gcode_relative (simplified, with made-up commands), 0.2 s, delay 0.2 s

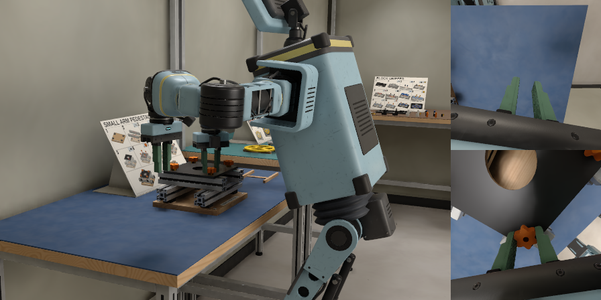R 328 65 139, 0 0 -100, -68 -74 0, 30. L 302 415 212, 0 0 -100, 23 97 0, 22. Base. Camera -474 1698 525, 41 -89 -17, -91 -42 1

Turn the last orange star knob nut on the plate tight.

T1 G91 G1 X-0.2 Y0.7 Z0.0 A0.0 B0.0 C0.0 S45.1
